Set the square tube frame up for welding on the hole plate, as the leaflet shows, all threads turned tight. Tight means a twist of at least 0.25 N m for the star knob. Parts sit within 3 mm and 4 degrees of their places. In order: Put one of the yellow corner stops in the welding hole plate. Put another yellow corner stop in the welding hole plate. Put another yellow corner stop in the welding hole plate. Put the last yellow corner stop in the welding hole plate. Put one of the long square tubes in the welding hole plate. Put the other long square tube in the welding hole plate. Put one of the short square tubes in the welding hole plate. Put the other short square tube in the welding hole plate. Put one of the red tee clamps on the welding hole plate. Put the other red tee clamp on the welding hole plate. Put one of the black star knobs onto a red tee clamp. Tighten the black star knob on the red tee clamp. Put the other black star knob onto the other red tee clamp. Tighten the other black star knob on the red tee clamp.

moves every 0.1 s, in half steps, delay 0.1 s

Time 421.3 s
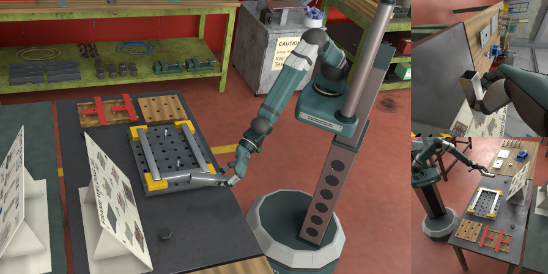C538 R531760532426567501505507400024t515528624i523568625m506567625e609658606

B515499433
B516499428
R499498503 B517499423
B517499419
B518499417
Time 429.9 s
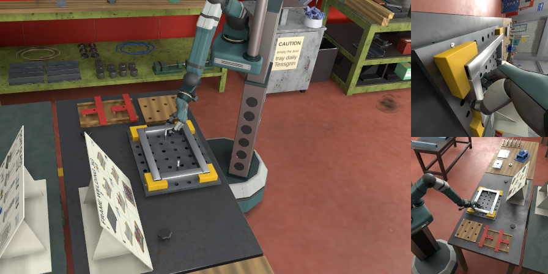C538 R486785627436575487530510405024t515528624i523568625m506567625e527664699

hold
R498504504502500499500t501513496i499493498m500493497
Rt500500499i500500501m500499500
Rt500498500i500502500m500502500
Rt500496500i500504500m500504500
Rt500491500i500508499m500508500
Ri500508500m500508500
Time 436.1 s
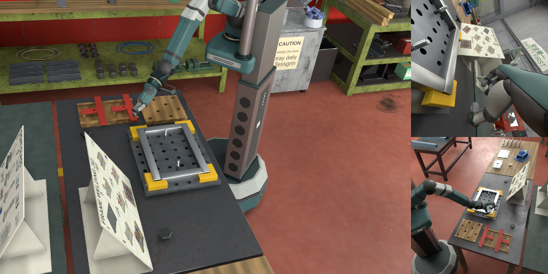C538 R443766629446583487479472406029t516517607i516577608m506543574e512666713

B500500419
B500500419
B500500420
B500500424
B500500429
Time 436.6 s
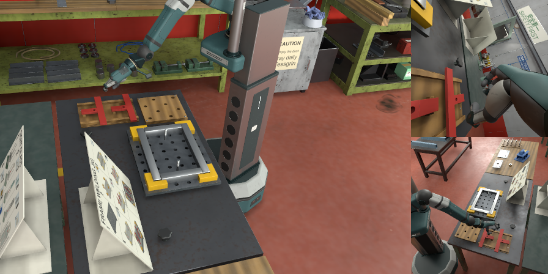C538 R410766673445583504452472417029t516517607i516577608m506543574e501666733

B501500436
R500500500 B501500443
R500500500 B500500453
B500500463
R502498496 B500500474
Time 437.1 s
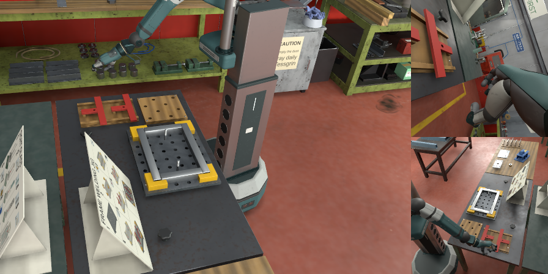C538 R395766709447583515436472429029t516517607i516577608m506543574e497666748

B500500485
R501500497 B501500497
B506500506
B513500515
B521501522
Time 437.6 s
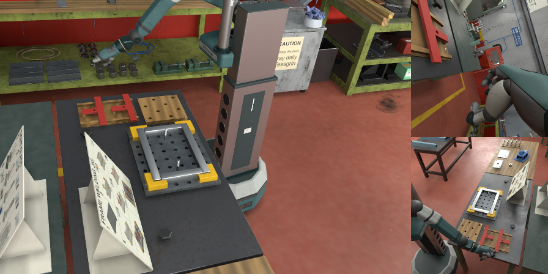C538 R394766714447583516434472430029t516517607i516577608m506543574e496666750

B529501529
B536501534
R500500500 B542502540
B548502549
B554503554
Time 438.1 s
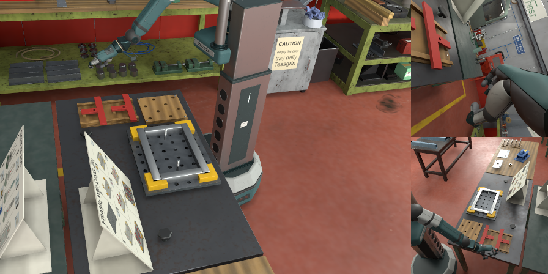C538 R392766707445583509444472422029t516517607i516577608m506543574e488666756

R500500500500500500500 B559503559
B564504563
B567504566
B570504569
B572505572
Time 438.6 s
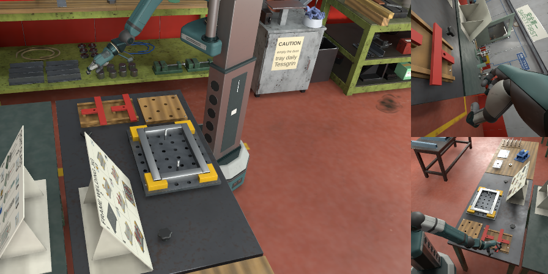C538 R390766694445583497463472412029t516517607i516577608m506543574e472666764

R500500500 B574505575
B575505575
B574505573
B573505573
B571505571
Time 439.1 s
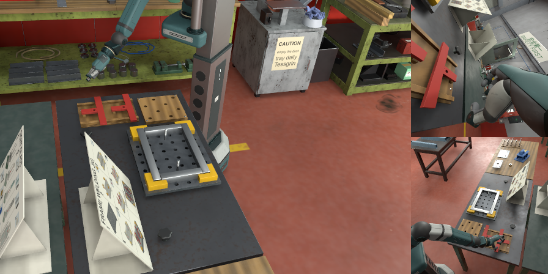C538 R392766678448583482488472405029t516517607i516577608m506543574e452666768

B569505569
B565505565
B561504560
B557504555
B552503550
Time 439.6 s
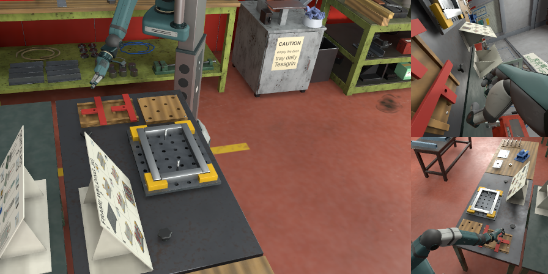C538 R397766665454583470512472405029t516517607i516577608m506543574e434666766

B546503545
R500500500 B539502537
B532502531
R498500501 B525502523
B518501516
